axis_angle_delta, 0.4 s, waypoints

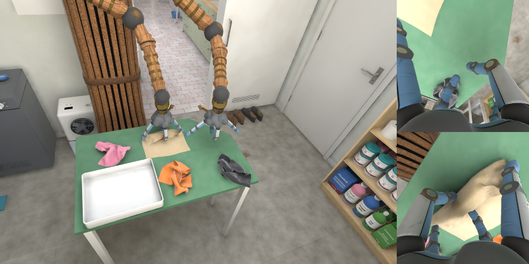R 435 227 862, 1 0 -100, 100 2 1, 46, tips 0 -33 179, 124 0 174, 0 33 179, -120 0 176. L 586 485 944, 0 0 -100, -98 18 0, 30, tips 0 25 179, 146 0 158, 0 -25 179, -146 0 157. Base. Camera 1378 15 1860, -64 30 -70, 34 94 9

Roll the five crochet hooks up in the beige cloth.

right position: -0.2 0.0 -0.2; rotation: -0.30 0.95 0.06 0.2; gripper: 3.1; thumb: 0.0 1.4 -0.7; index: 0.5 0.0 -0.3; middle: 0.0 -2.2 -1.0; ring: -0.1 0.0 -0.1
left position: 0.0 0.0 0.0; gripper: 3.0; thumb: 0.0 0.1 0.0; index: -0.1 0.0 0.0; middle: 0.0 0.0 0.0; ring: 0.1 0.0 0.0
